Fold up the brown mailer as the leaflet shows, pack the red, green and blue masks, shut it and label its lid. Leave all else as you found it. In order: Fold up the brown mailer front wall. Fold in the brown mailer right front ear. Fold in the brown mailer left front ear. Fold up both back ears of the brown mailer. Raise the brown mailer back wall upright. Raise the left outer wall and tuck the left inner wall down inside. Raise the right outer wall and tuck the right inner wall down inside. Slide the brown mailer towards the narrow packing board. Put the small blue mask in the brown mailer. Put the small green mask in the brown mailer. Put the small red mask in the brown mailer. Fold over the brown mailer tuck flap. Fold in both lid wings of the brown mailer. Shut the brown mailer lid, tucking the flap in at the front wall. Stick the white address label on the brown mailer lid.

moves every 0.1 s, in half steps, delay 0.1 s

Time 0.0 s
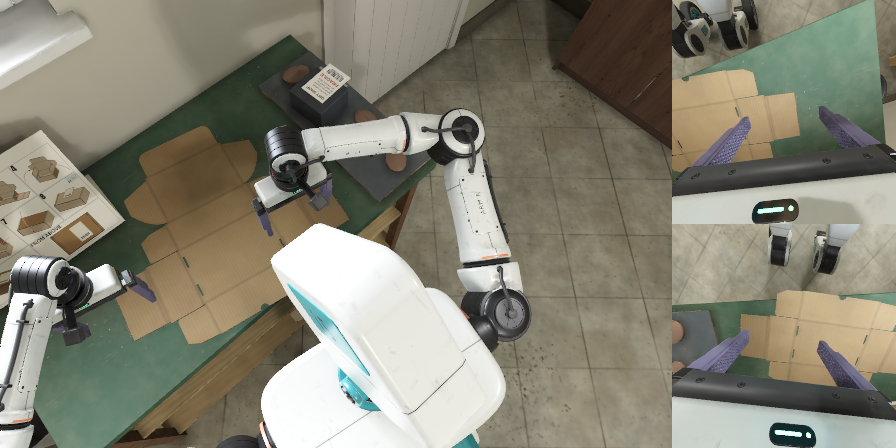C567 R478722352500600500414500449128e551665366 L389726300500600500414500449128e388670225

hold
R500500498
R497502494498500502500
R492504483494502503500
R487506470489504505500e500500500
R483506456485506508500e498494498
R478506443479508510500e502498500
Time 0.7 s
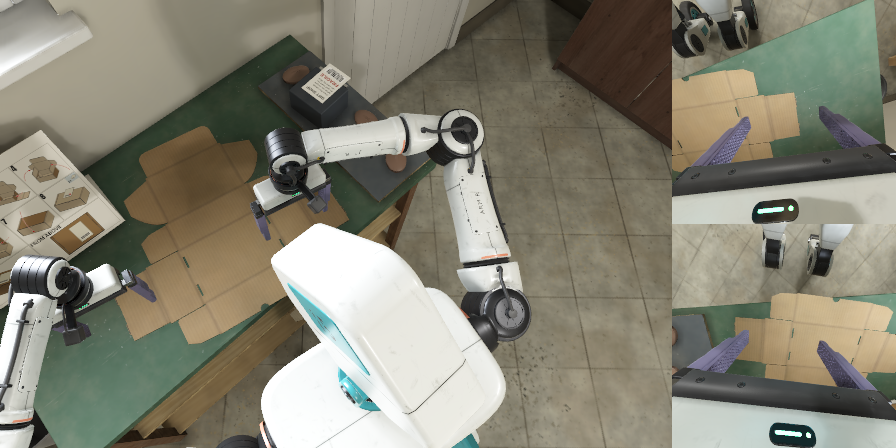C567 R476723347497600494413494451128e551665365 L389726300500600500414500449128e388670225

R475506433475510509500e500500500
R472502423469512511500e500502500
R469496410465516510500e502506502
R468490402459520510500e502504502
R467482396455524507500e500500500
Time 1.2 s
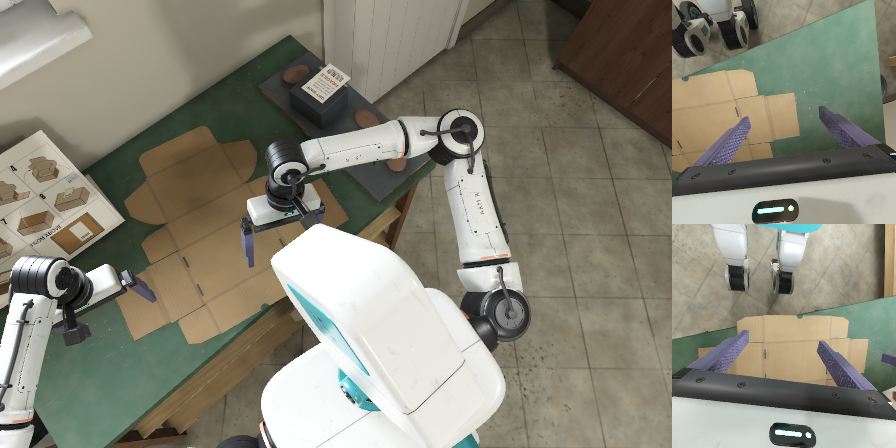C567 R468723326485594468409474466128e551665366 L389726300500600500414500449128e388670225

R465472394449528505500e502500500
R463462394445534502500e504504502
R460450399440538500500e506506503
R457444407436542493500e504506502
R452438423433548487500e504506502
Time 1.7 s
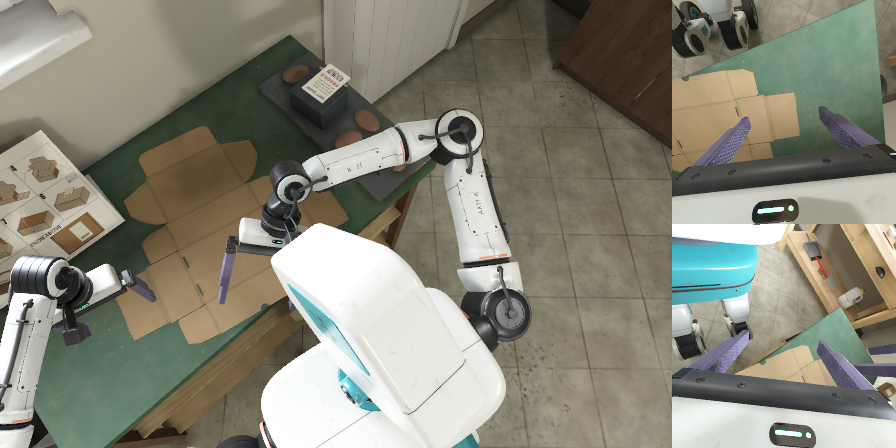C567 R458713298468568434406467512128e551665366 L389727299500600500414500449128e388670225

R448436438431552483500e504506502
R444438460430556477500e502508502
R439448484429560470500e502506502
R437462507427562464500e506508505
R436480532430566460500e502508502
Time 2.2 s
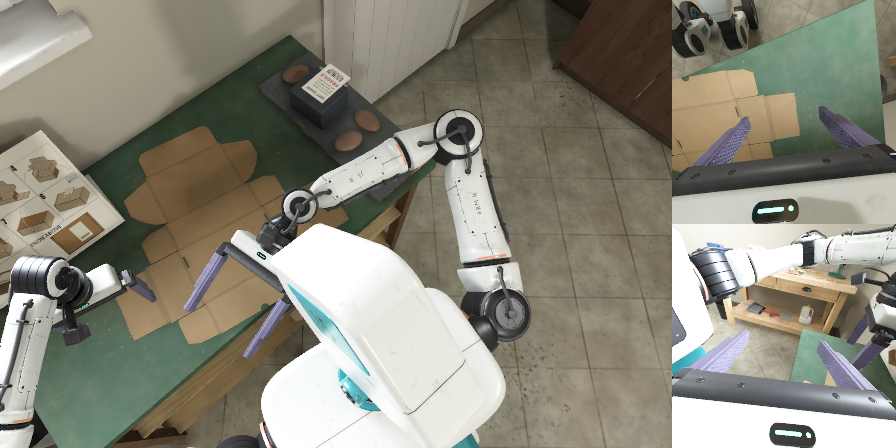C567 R443698286440531426426514566128e551666366 L389726300500600500414500449128e388670225

R436498554430570456500e500506502
R438508576430572454500
R440518594432574455500
R447524603436574457500e486496495
R459526604440574458500e486494495
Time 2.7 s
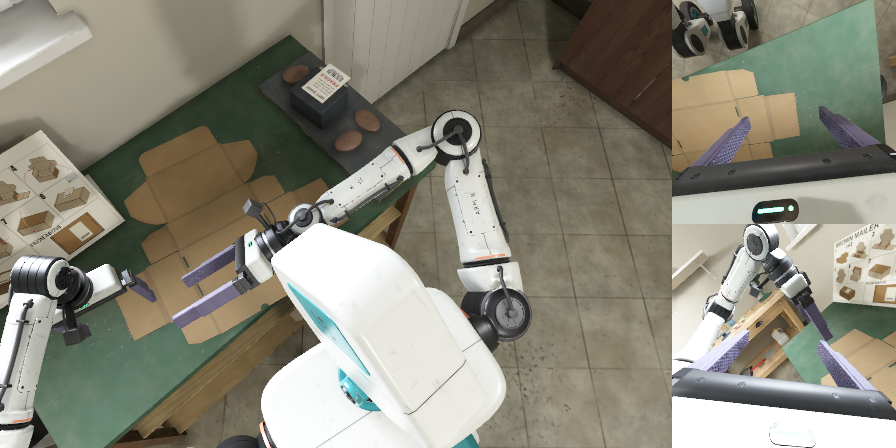C567 R426699305411525462496579561128e550666366 L389727300500600500414500449128e388670225

R477534600444572458500e485494494
R497546590446568458500e485492494
R516554576448566458500e483492492
R534562560452562457500e483492492
R550564541456558455500e485490492
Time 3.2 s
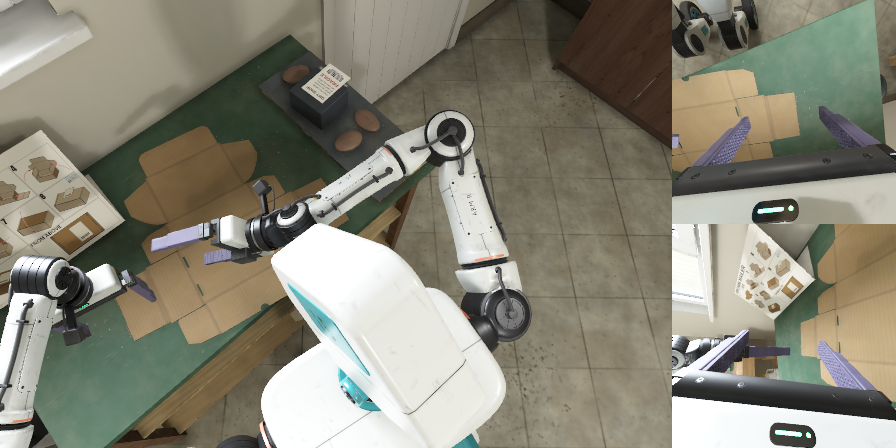C567 R424711329415553502552585497128e546664364 L389727300500600500414500449128e388670225

R562562525460556456500e483490492
R573558510465550454500e485492492
R581550498469544454500e487492493
R582540488472540457500e487492493
R582532480478536459500e487492493
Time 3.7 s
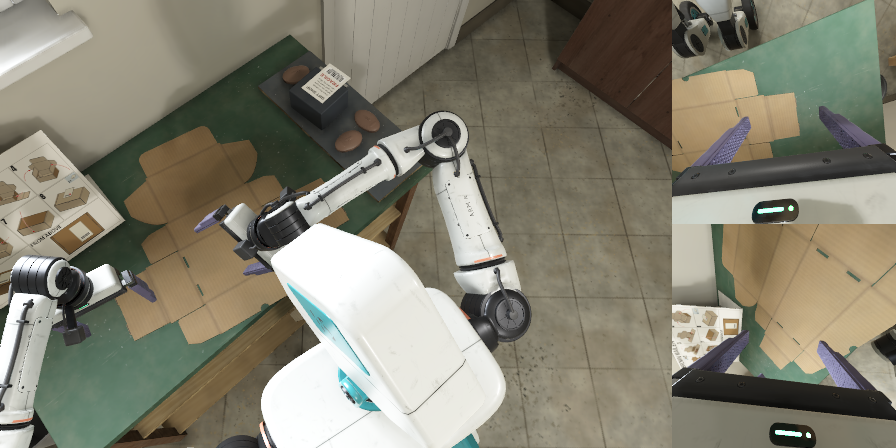C567 R443726333449585511567548443128e543662362 L389727300500600500414500449128e388670225

R581524476480532460500
R575514474482526462500
R569508475485522466500
R563502476489518471500
R555498478491514475500
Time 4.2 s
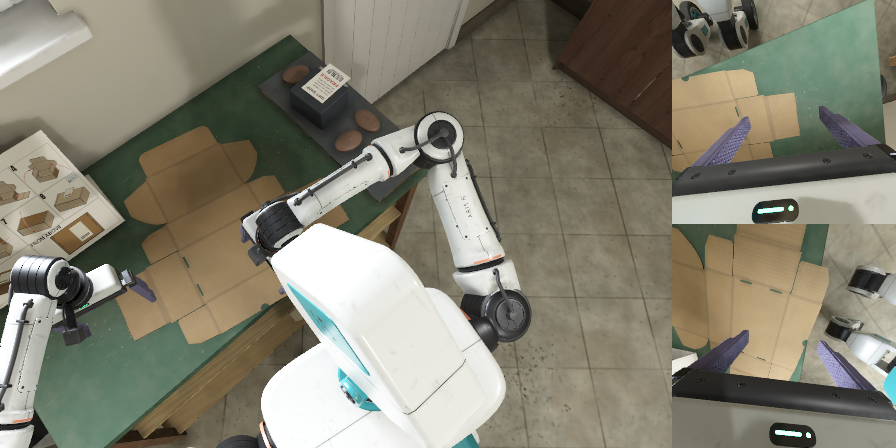C567 R464731326483598505559514420128e540660361 L389727300500600500414500449128e388670225

R544496481492510479500
R534496485496508483500
R523498490497506488500
R513498495
R504500498498500496500
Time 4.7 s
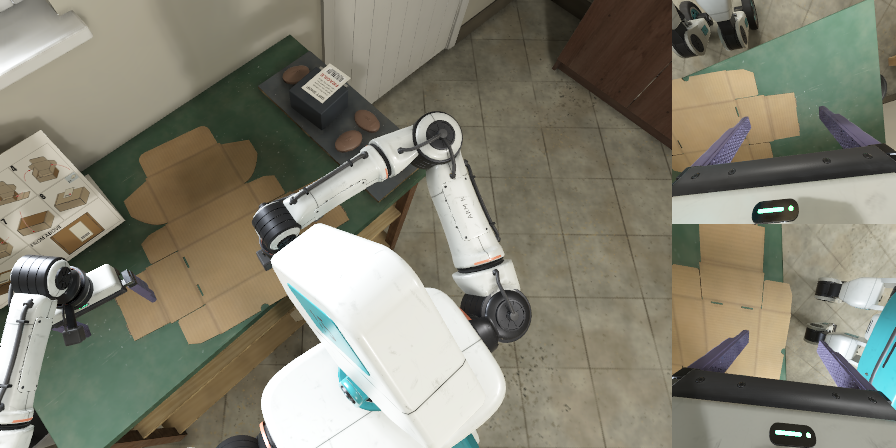C567 R474730322499600500553501415128e539659360 L389726300500600500414500449128e388670225

hold
R500500500500500500500
hold
L502500502500502500460
L516504524506522499460
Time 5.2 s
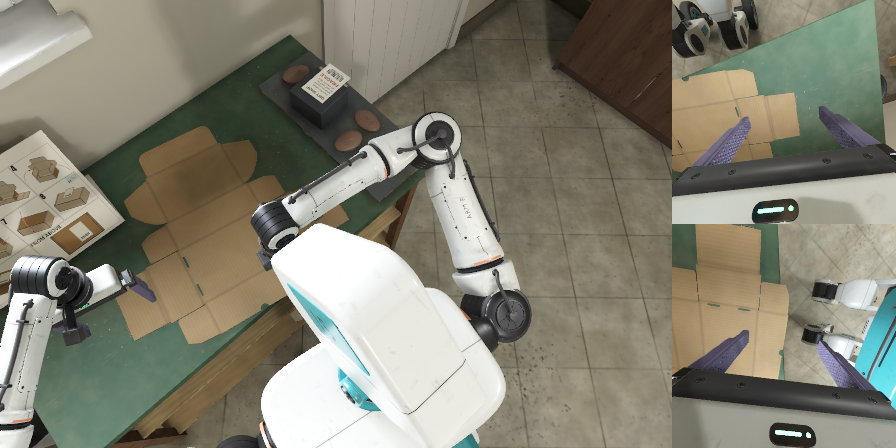C567 R474730322500600500553500415128e539659360 L389726300500600500414500449128e388670225

L533510550513544495460
L542512561515556495500
L544512563515558495460
L542512561515556494467
L542512561517556494500e501502532
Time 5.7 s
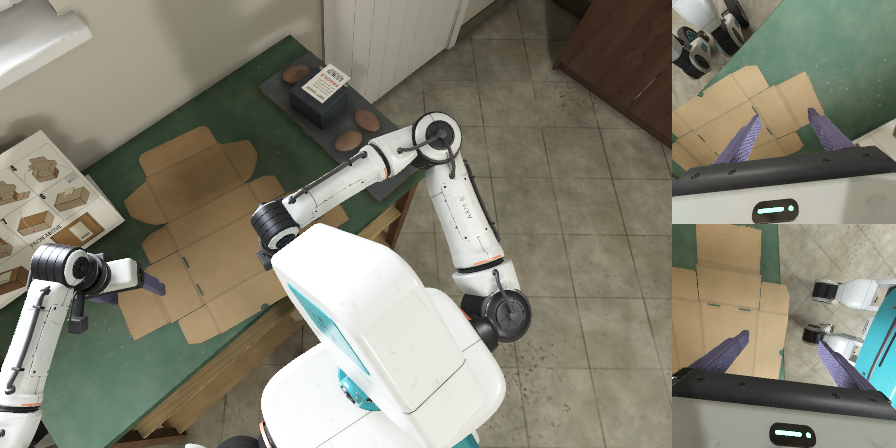C567 R474730322500600500553500415128e539659360 L399729313506599510401507491088e387671234

L544512561517556496500
L544510561517556496500
L542510561517556494500
L542512557515556494500
L545516555515556495500
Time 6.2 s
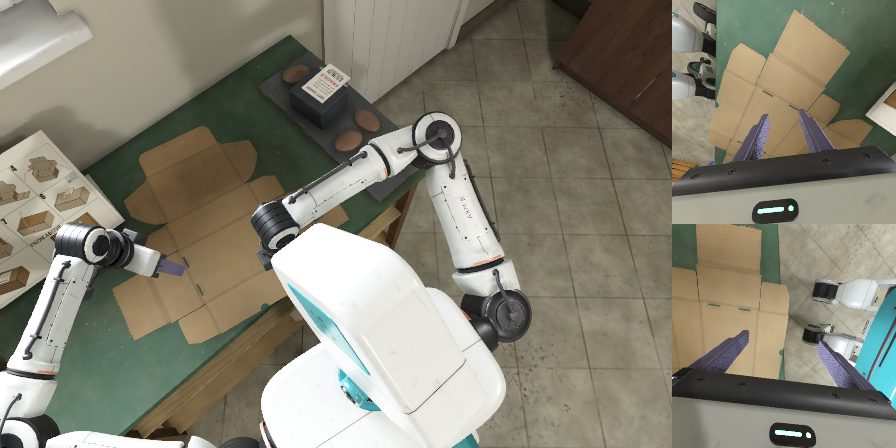C567 R474730322500600500553500415128e539659360 L410732330519597517411510545055e388673246

L545520555517556496500e509514547
L548532555517546496500e511518549
L554544558515534495500e513526552
L556558560515526495500e515532552
R498504498500500500460 L556568556513520495500
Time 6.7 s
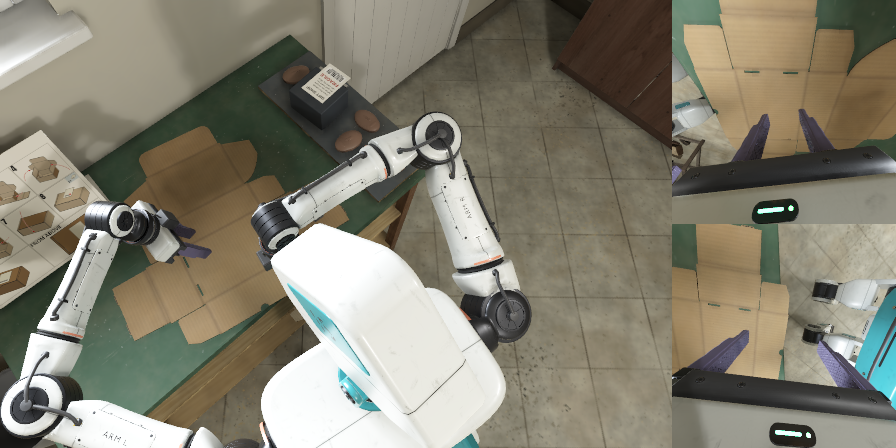C567 R474730322500600500553500415128e539659360 L424741346531593519439505579055e392679260

R494528485500504500460 L548564543510514497500
R487556470500508500460 L533550532508510497500
R482570462500508500500 L516538518506506499500
R482572462500508500460 L507530507
R482572464500510502460 L502526500
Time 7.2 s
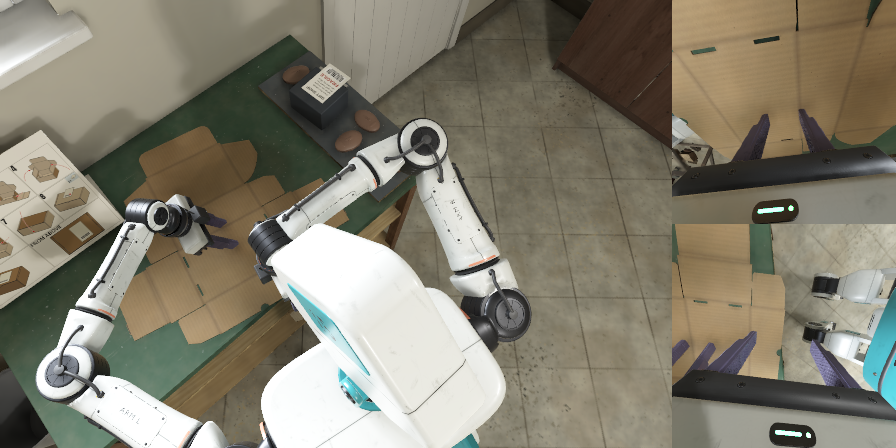C567 R471742316500600500548500412079e531665358 L434756355536591522448500585055e394687267

R481568466500510502460 L500526498
R488544477500506502460 L498524498
R497516494500502502469
hold
hold
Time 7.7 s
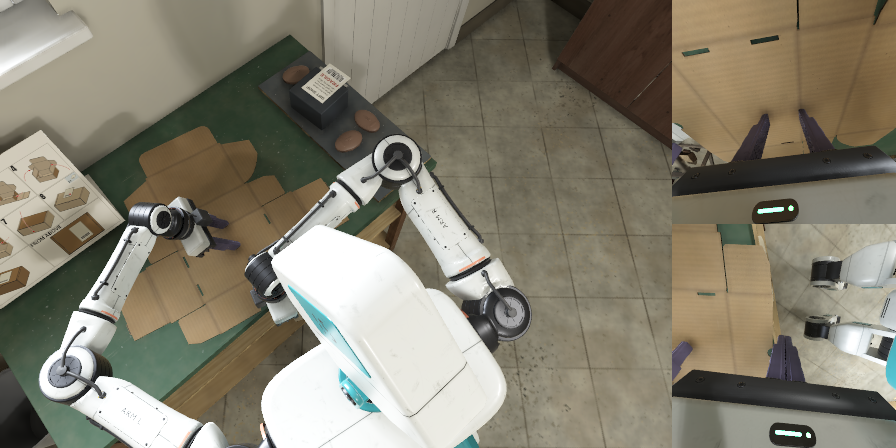C567 R468754310499600501543501410000e525670356 L434757355537590523448500585055e394688267

hold
hold
R498500502
R498500504
hold
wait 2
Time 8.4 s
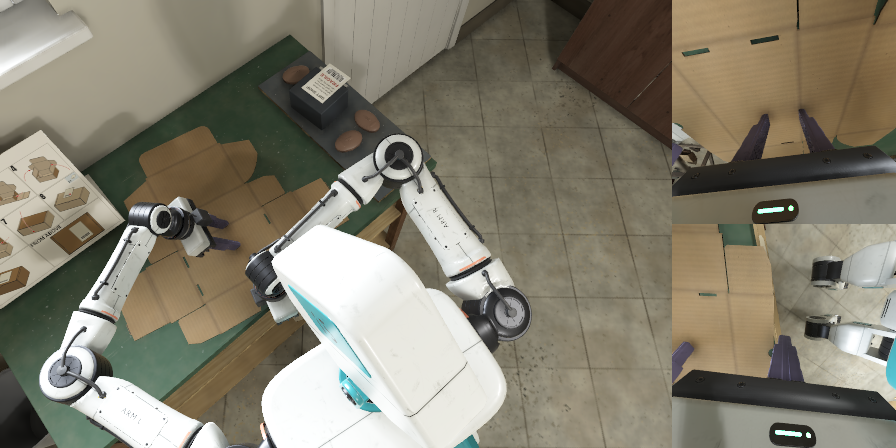C567 R468753310499600501543501410000e526670356 L434757355537590523448500585055e394688267

R511512509
R522524516
R526528519
R522526518
R510516519
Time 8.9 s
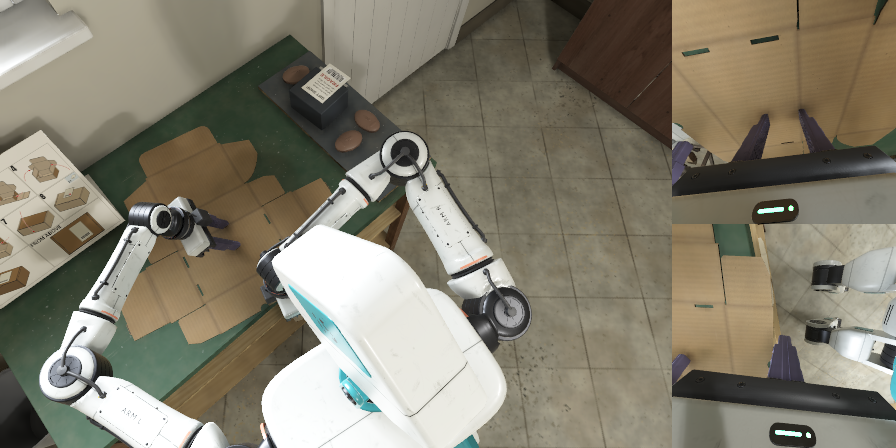C567 R473759314499600501543501410000e530672360 L434757355537590523448500585055e394688267

R496504518
R490500517
R490500515
hold
R493500509500500502500
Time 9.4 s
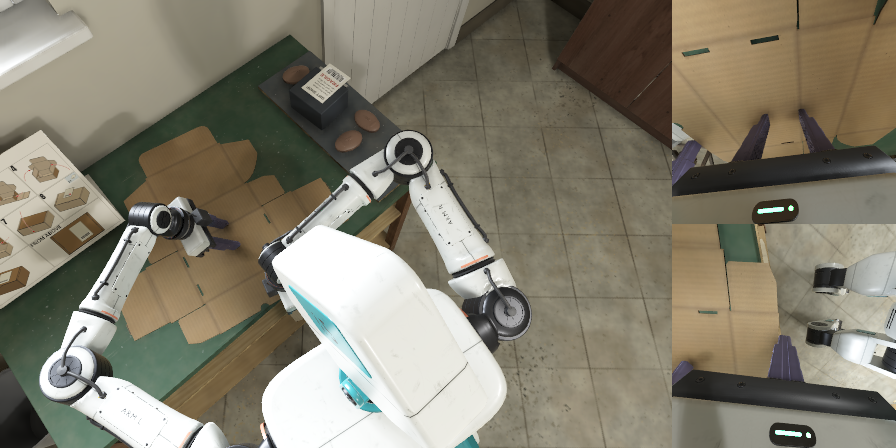C567 R473759316499600500544500410000e531673360 L434757355537590523448499585054e394688267

R493498509495500514500
R493494509489500527500e561506529
R493492509487498533500e577508532
R493492507485496533500
R495494508489490529500 L502524496
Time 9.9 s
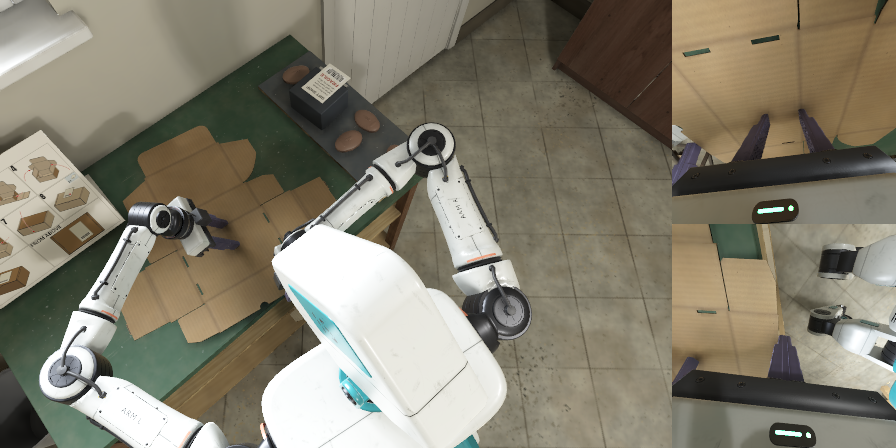C567 R472758317479597489546500411000e547676367 L433757355536590523448499585054e394688267

R495492510493482525500
R493486509501482524500
R491478511507486525500
R488470515512492521500
R486466519514496518500
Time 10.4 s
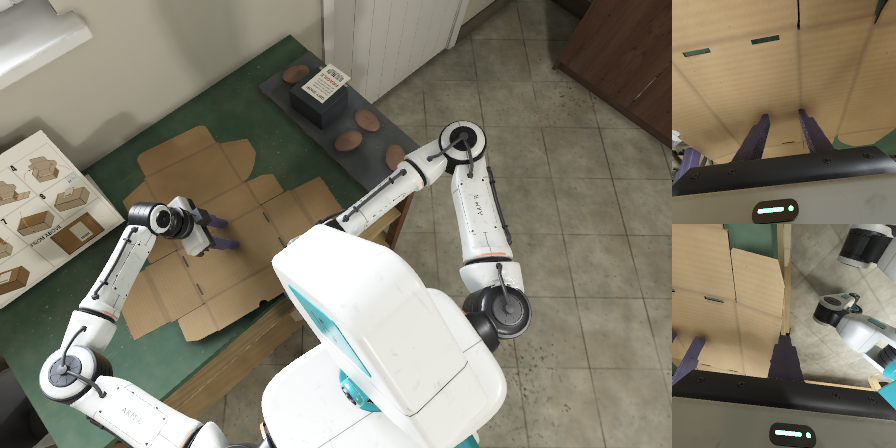C567 R472754318460591486556512418000e559679370 L433757355536590523447499585054e394688267

R484466520515498514500
R481468524513500509500
R479472528
R479476530
R474478535498506502500
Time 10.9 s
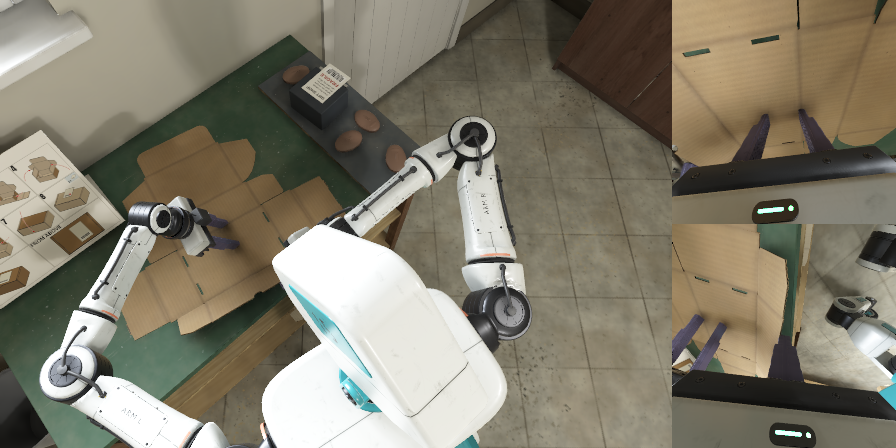C567 R469746322455589492556521420000e561674369 L433757355536590523448499585054e394688267

R472484541492512499500
R469492549486510495500e494498497
R471496547483504490500
R471498547481502488500
R471504545481500488500
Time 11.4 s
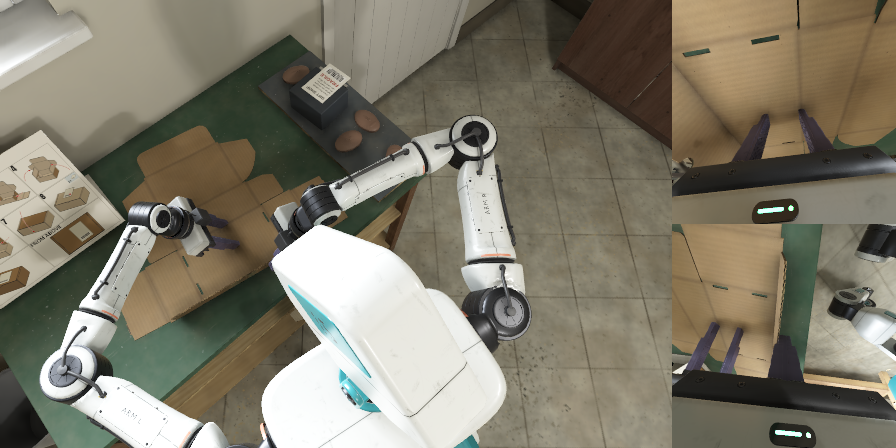C567 R462742333461590482553506415000e560675369 L433757355536590523448499585054e394688267

R473514543489500493500
R473522543
R474532541
R481534530502502498540
R505500492505502492540
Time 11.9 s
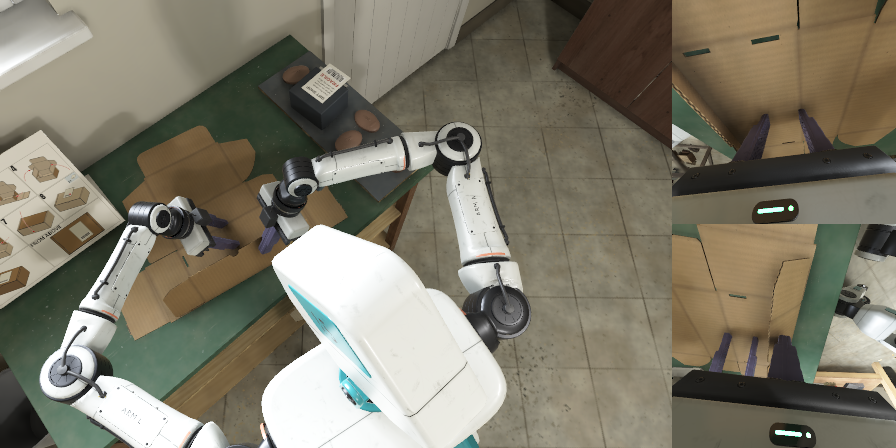C567 R456747343464591478553500415000e555681369 L433757355536590523448499585054e394688267

R531466455507500487540e493452493
R553466437510500483540e499442492
R569484437512500483540e507452493
R581500438510500483540e509462493
R584512442510500483528
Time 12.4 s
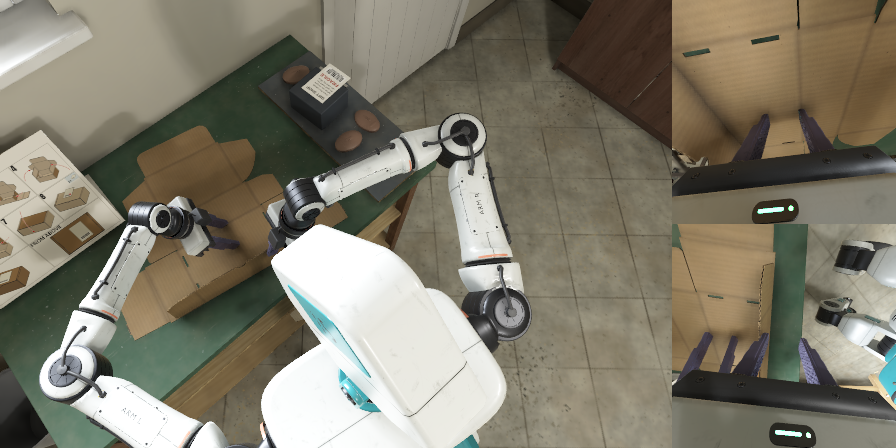C567 R471742327477596486552501415078e555669367 L433757355536590523448499585054e394688267

R588524463510500481500
R590534489512500477500
R586544521513500475500
R574548546512500477500e522506504
R540540559508500485500e520508504
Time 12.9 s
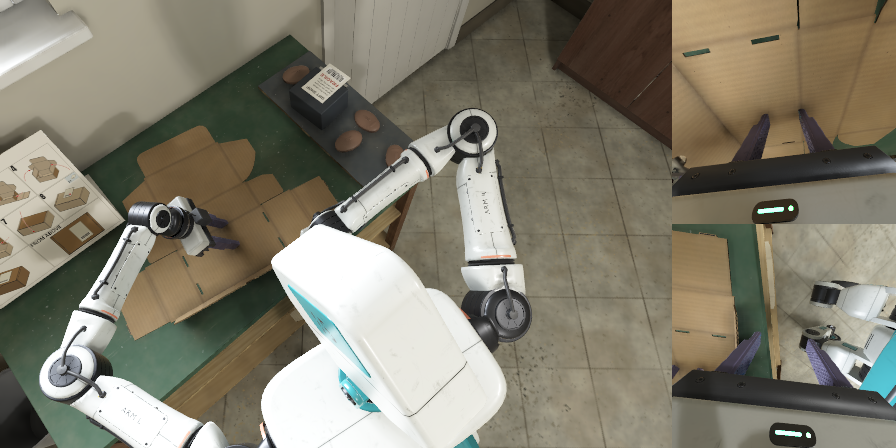C567 R494751327495600498552501415085e559667367 L433757355536590523448499585054e394688267

R503526563503500492500e510510503
R478516560
R464510557500500500500
R453504549497500506500
R443500540495500510500
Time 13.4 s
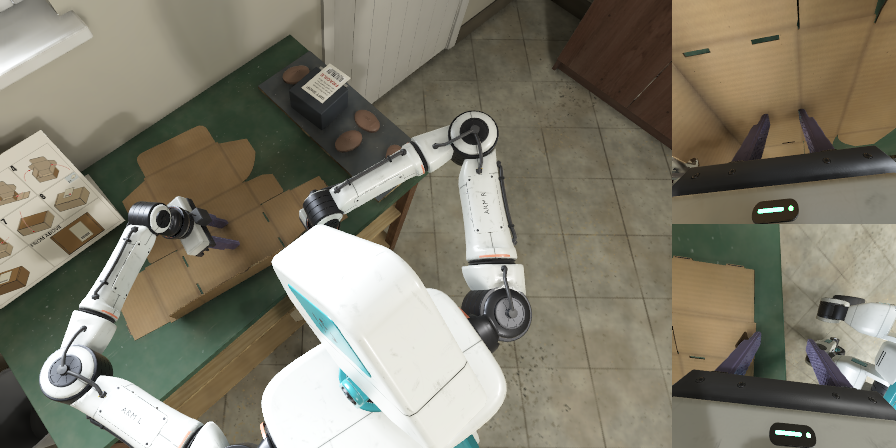C567 R489755343497600498552500415085e560671368 L433757355536590523448499585054e394688267

R435500527493500511500
R430500513495500512500
R430498499495500512500e466508496
R431498487495500512500e462506494
R443500468493500511500e470506495
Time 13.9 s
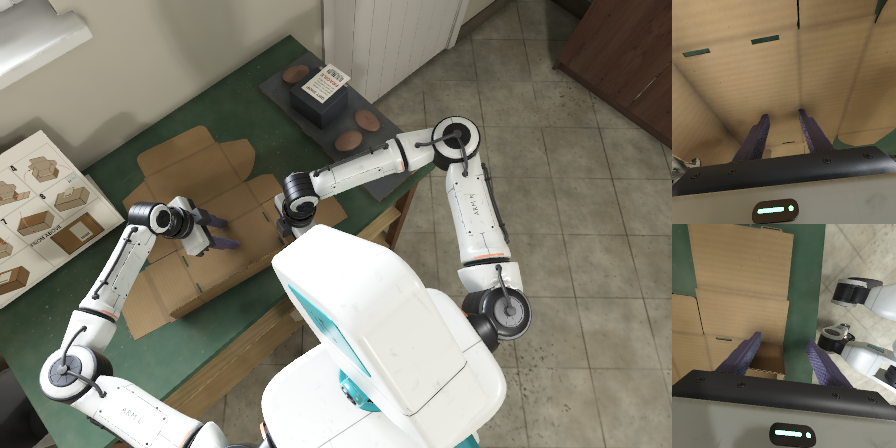C567 R471755345487599493552500415085e551674368 L433757355536590523448499585054e394688267

R459500451493500511460
R477500465495500508460
R489502489498498504460
R494502501
R495502506500500500490
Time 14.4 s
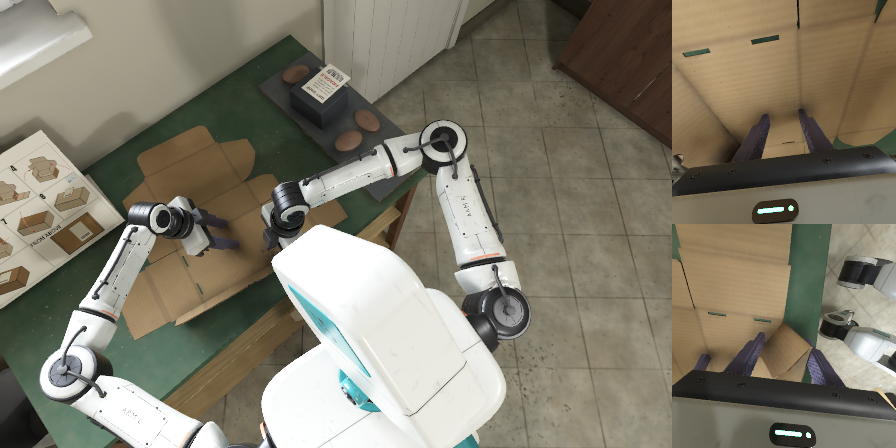C567 R465755338482598489553500415049e548675367 L433757355536590523448499585054e394688267

R498502504500500500490
R500502502500500500460
R500502500500500500460
R500502500500500500460
R500502502500500500460
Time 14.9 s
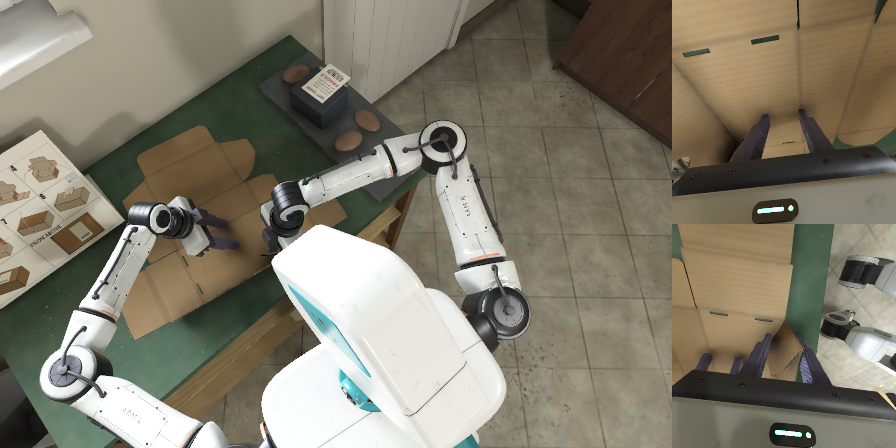C567 R465755338481598489553501415025e548675367 L433757355536590523448499585054e394688267

R500502502500500498490
R500502502500500498490
R502502496498500498494
R503502494
R500502500498500500492
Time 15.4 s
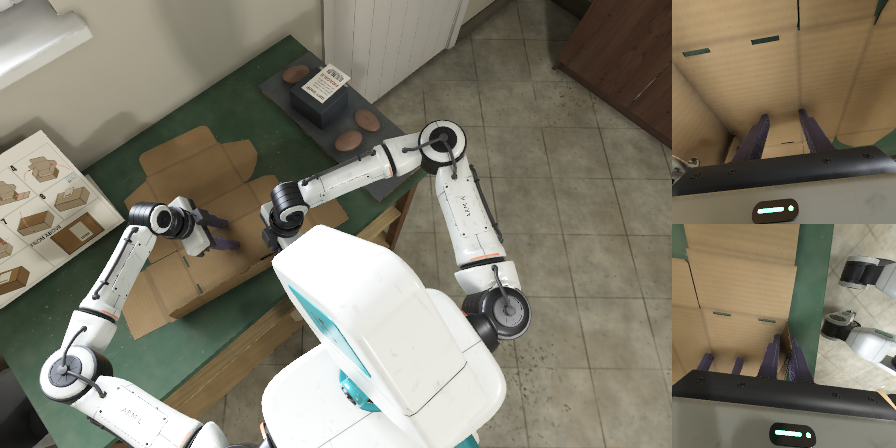C567 R464755338482598490552501415013e547675367 L434757355537590523448500585055e394688267

R500502500498500500494
hold
hold
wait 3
Re498502500 L494478495e498480496
L491432493e497460494
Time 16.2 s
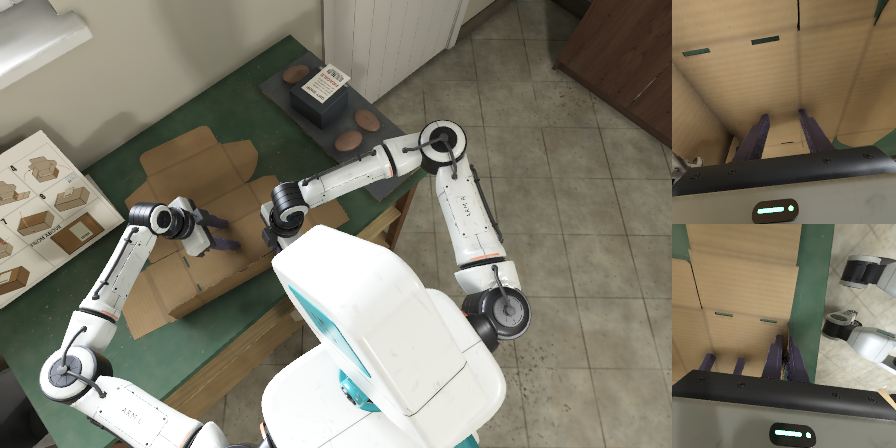C567 R464755339481598490552501414008e548675367 L433756354536591522448500585055e394687267

L487396491e494452483
L482398478500500502530e492456477
L479420452495500506500e488458463
L482444424493500511500e484460446
L486470404490500515500
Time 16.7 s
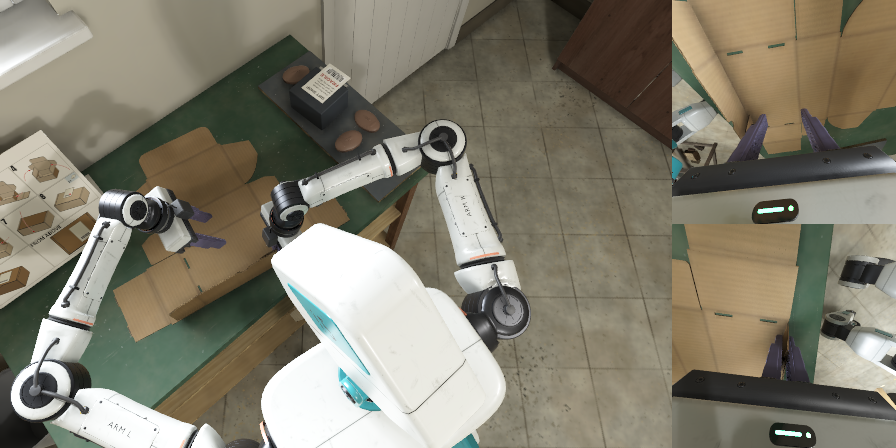C567 R465755339482598490552501415008e548675367 L429732344532593520448499585084e391675257

L487490392488500515500
L488500388486500517500
L490502388488500517500
L490502388488500517500e493490431
L490500388486500517500
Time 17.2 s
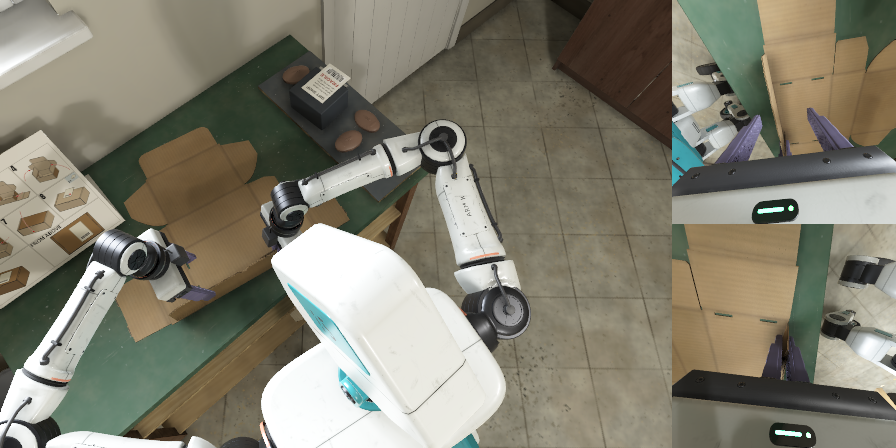C567 R464755339482598489552501415008e548675367 L426731314516598511447499585085e387672237

L490498388486500517500
L489502390486500517500
L489514396488500515500
L488532408489500513500
L488566442491500509500
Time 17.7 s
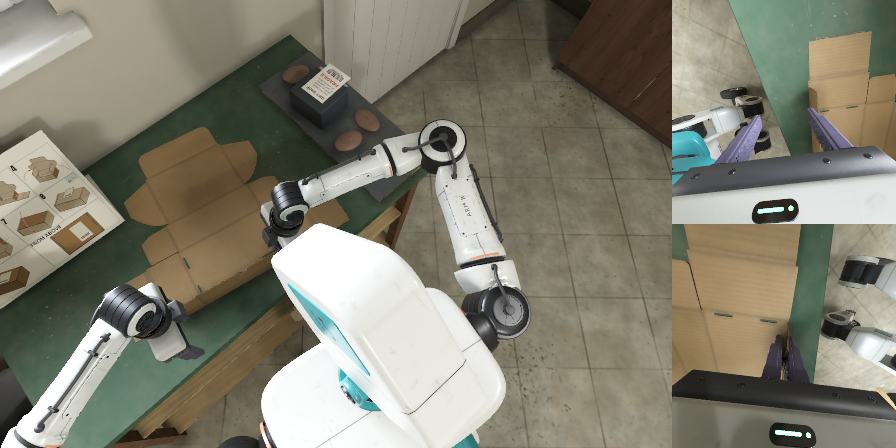C567 R464755339482598489552501415008e548675367 L423734286501600502447499585085e387675218

L488592481
L483594504e496522496
L478580520
L470548539
L468522555502500498500
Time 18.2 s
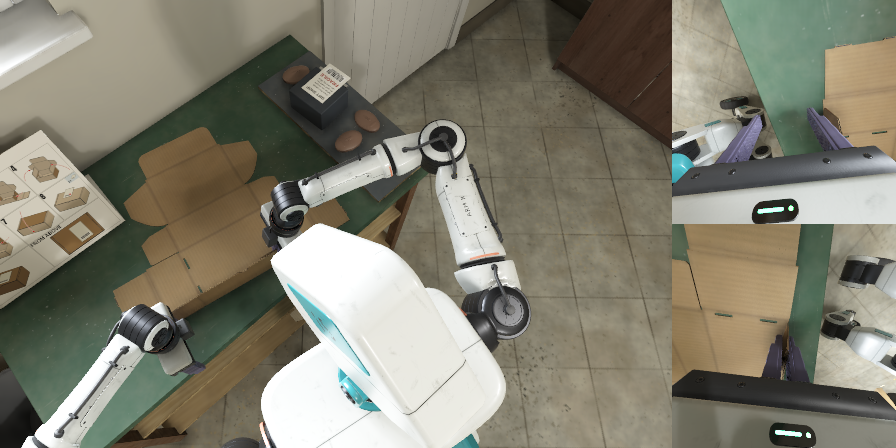C567 R464755338482598489552501415008e548675367 L417755288500600499447501585085e387681220

L473506564505500494500
L483500569507500491500
L499498570509500491500
L517498570509500489500e501490548
L531496568509500489500e503492553
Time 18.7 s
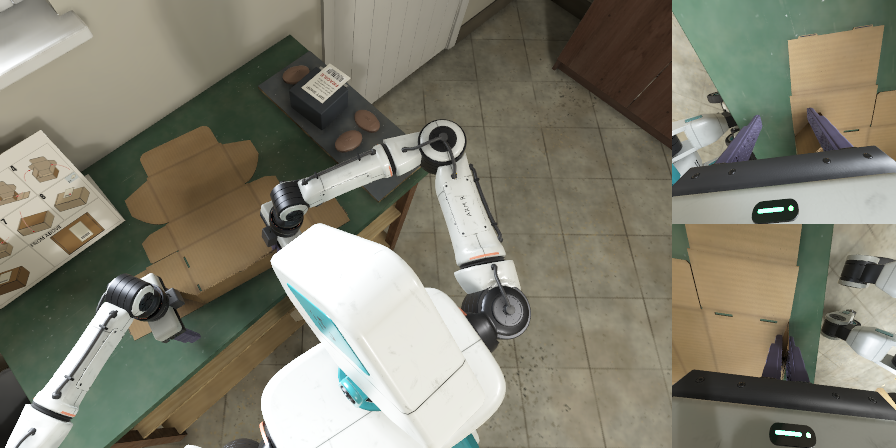C567 R464755339482598490552501414008e548675367 L415756306509600505447501585084e386680232

L542496561507500489500
L556498538509500489500
L563500515509500489460
L544500505505500492460
L515498506502500498460
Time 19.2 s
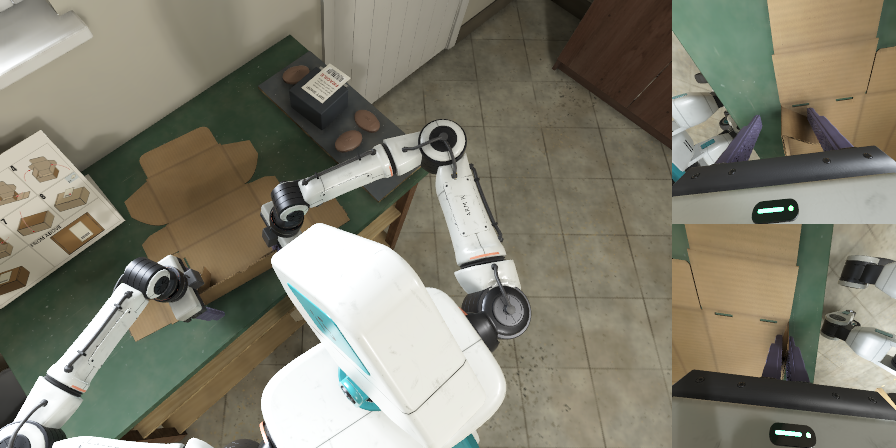C567 R465755338482598490552501415008e548675367 L428755315517598511447500585074e386681239

L504500504500500500460
L502500502500500500460
L500500502500500498460
L500500502500502498460
L498502500500500500478
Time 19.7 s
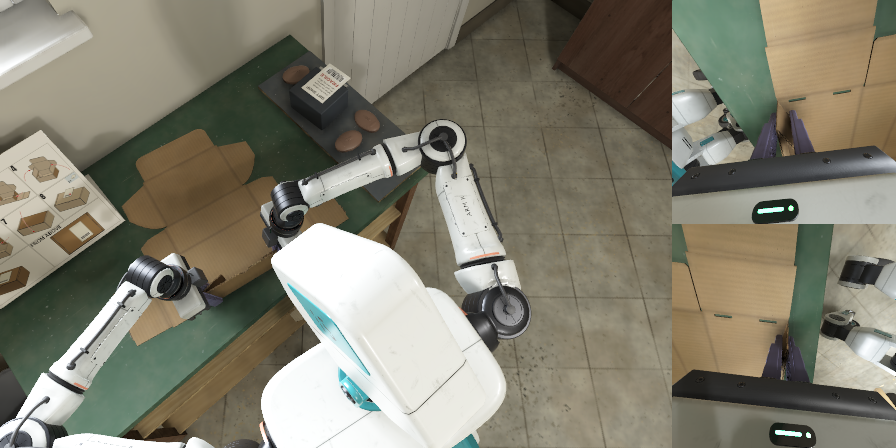C567 R464755339482598489552500415008e547675367 L429755316518598511447500585007e386681240

hold
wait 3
R500502500500498500517 L500502498498502500518
hold
hold
hold
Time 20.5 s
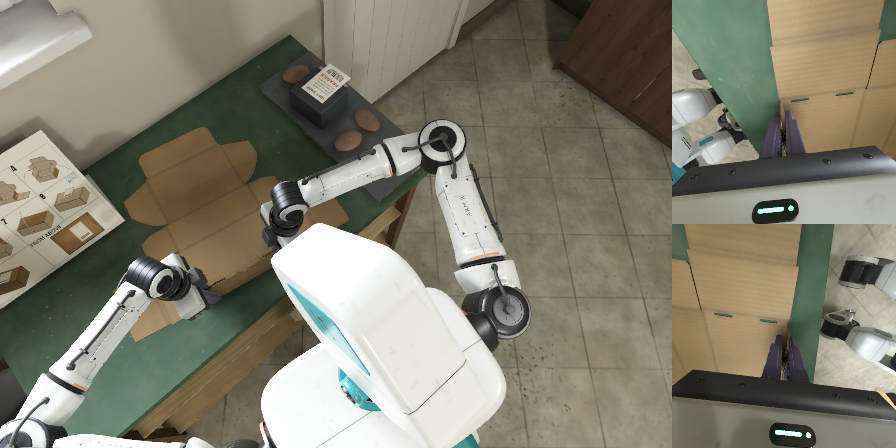C567 R464755339482598489552500415021e547675367 L429755316518598511447500585025e386681240

L500500500500502500500
hold
R498500502500500500540 L500498504500500500540
R493500509500500500540 L495498510500500500540
R491500513500500500540 L492500515500500500540
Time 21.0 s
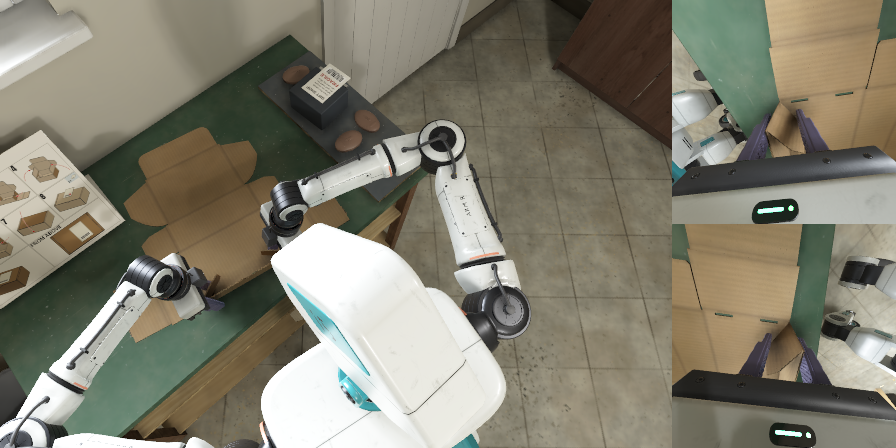C567 R464755339482598489553501415065e547675367 L428755317518598511447500585065e386681241

R491500513500500500540 L492502515500500500540
R491500513500500500540 L490500515500500500540
R490500515500500500540 L491500513500500500540
R495476512500500500540 L493476511500500500535e502486504
R497432506500500500529 L497434506e502472498
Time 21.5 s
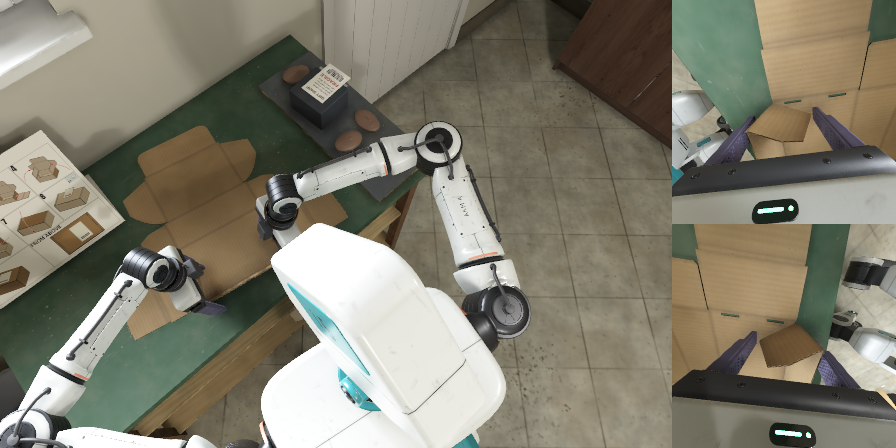C567 R462753343482598489553500415105e546675367 L426753320518598511447500585117e387680243

R500402502 L500402502e504462496
R500396502 L498396500e506460499
R494414521 L482414514e507468509
R482442558 L455444542e509480529
R481472586500500500460 L432472555500500500460e508492535
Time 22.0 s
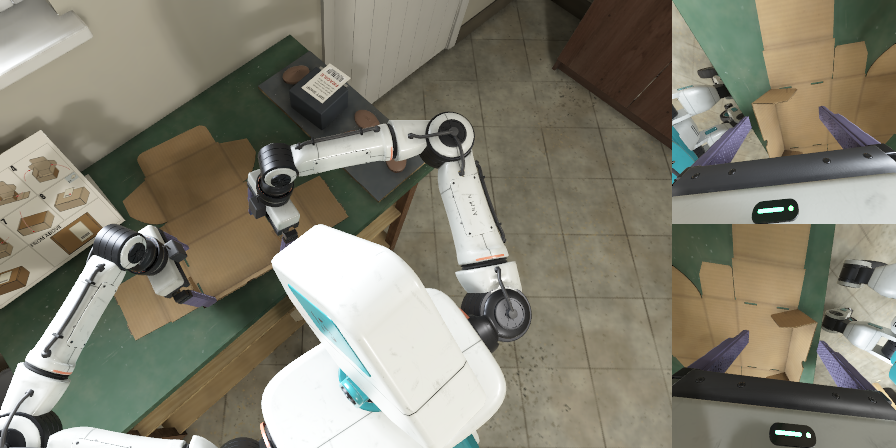C567 R460729349482598489553501415128e547666365 L421730325518598511447500585127e389671245

R488492597500500500460 L418492556500500500460e508500535
R502508599500500500460 L409506543500500500460e507504531
R518520598 L403520528
R528526597502502500460 L400530518502500502460
R532530596502500500460 L400532514502500502460
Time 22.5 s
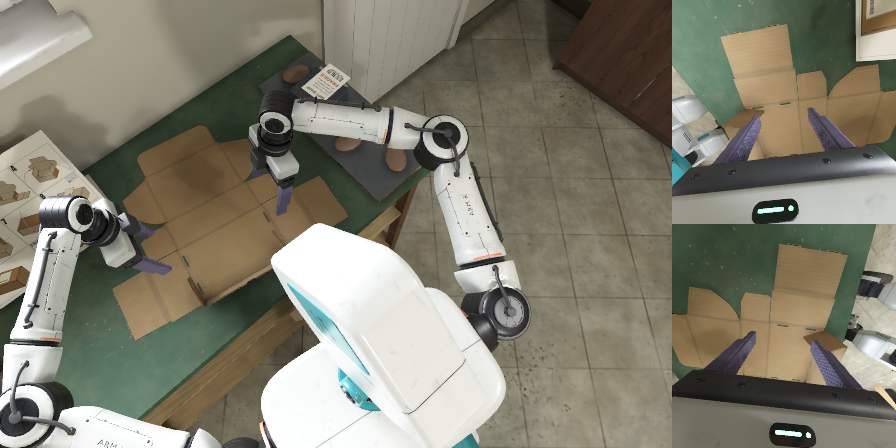C567 R462732376482598489553500415088e547671366 L396732335519598511447501585087e390673253

R527540587504498496460e494520503 L410542513499502506460
R518556574509494489460e470518495 L424558514494506515460
R508572555514490481460e449522487 L444572518490510523500
R500582540519486476463 L462584518487514527500
R496566524516488480500 L478570514488512523500
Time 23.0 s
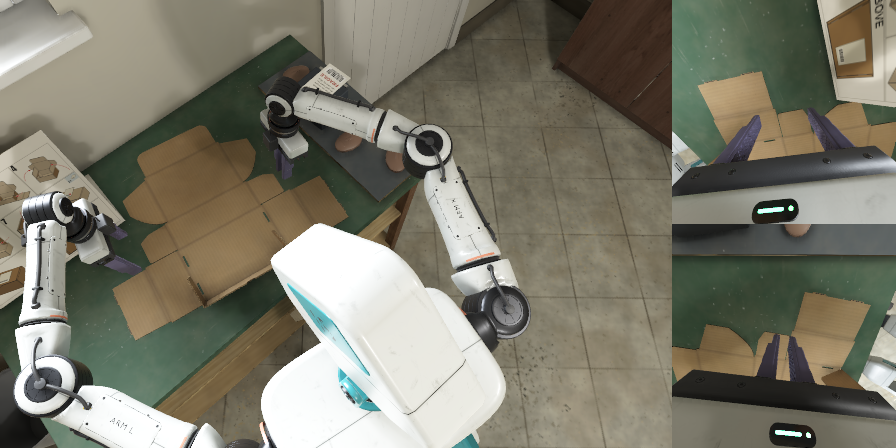C567 R466748394495600496559500419000e537678364 L378748339506600503454500589079e394679265

R495530510509494491500 L491532507495506514460
L498504502500502504460
L500498500502500500461
L502502500500500500500
hold
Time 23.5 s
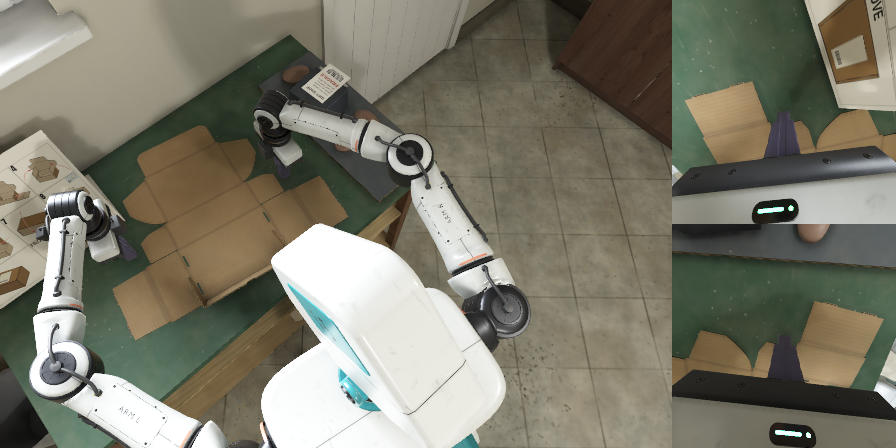C567 R466752396499600500561500421000e534680363 L377752340500600500456500590000e395681267

hold
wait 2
R500500498
R500502498
R500502498
hold
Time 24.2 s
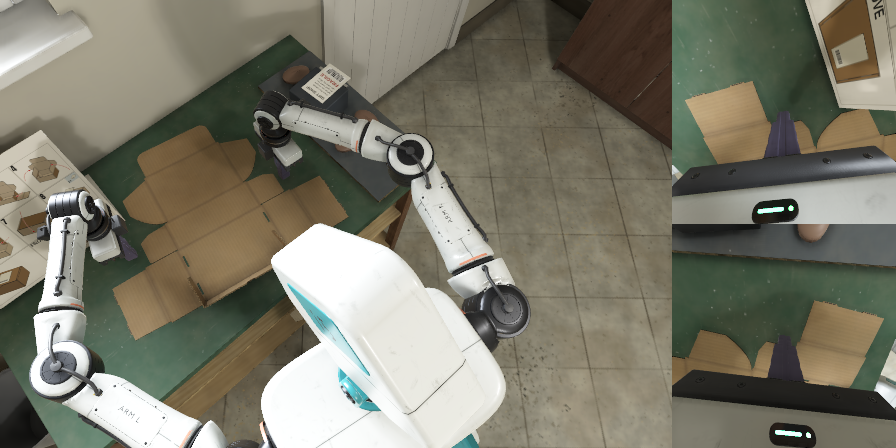C567 R466752395499600500561501421000e534680363 L377752340500600500456500590000e395681267

hold
hold
R500514504 L500514502
R497530506500498500500 L502530502500498500500
R495536506 L502536502e502508502
R495530506500498500500 L504528502500498500500
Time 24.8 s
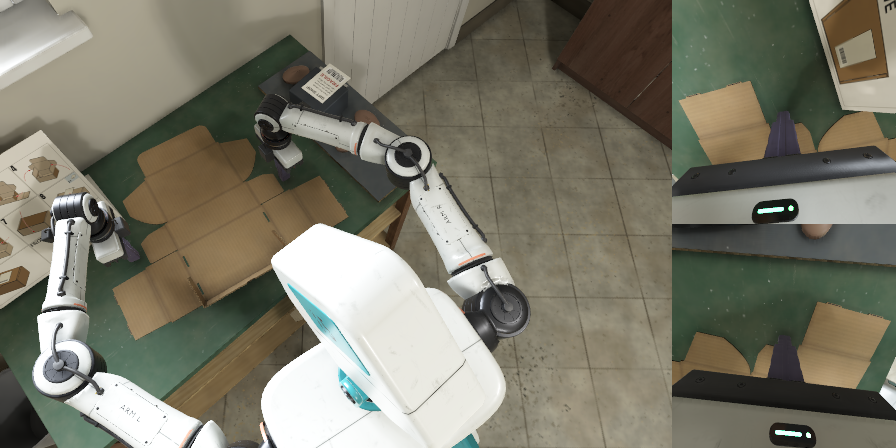C567 R465758396499600500562500421000e532683362 L377758340500600500456500590000e395682268

R494516501 L508514505
R488504495 L509504507
R485502492 L513502509
R483502490 L513502509
R489502493
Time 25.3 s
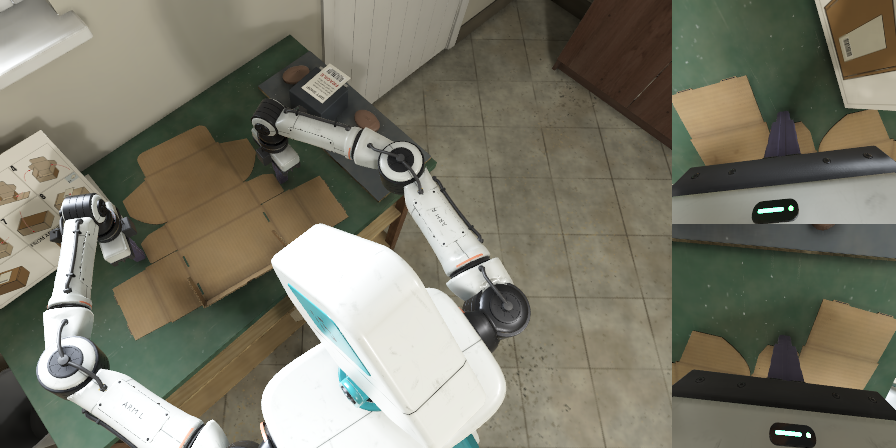C567 R463759396500600500562500422000e530684361 L379759342500600500455500589000e396683269

hold
hold
R492498497511498509500 L504498504515500506500
R492496497524500521500 L504496504529500513500
R494494495528502525500e581468531 L506496501533498515500
R497494494526506525500 L506494503531494515500
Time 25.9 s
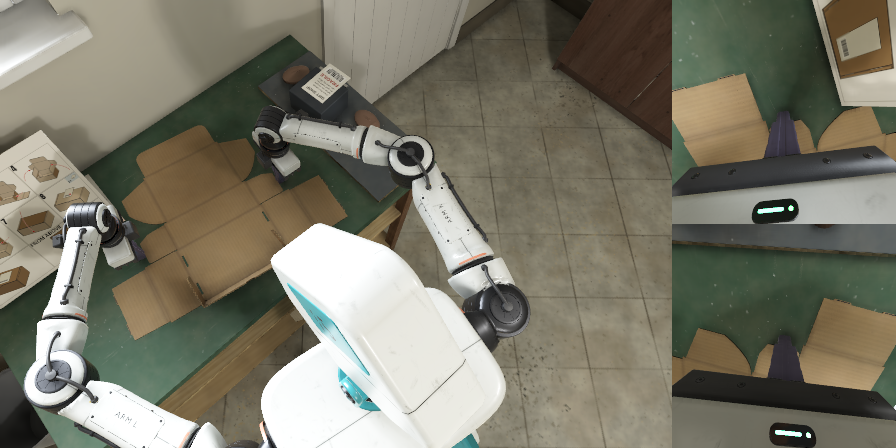C567 R463759396491599513561515422000e541680366 L379759342492599513455485588000e390682257

R495494491522512522500 L508494503529488511500
R495492491516518522500 L508492503528482505500
R491486491505518527500 L510486503527482495500
R489480489499514530500 L514480505528488487500
R483472486493506529500 L519474512524494480500
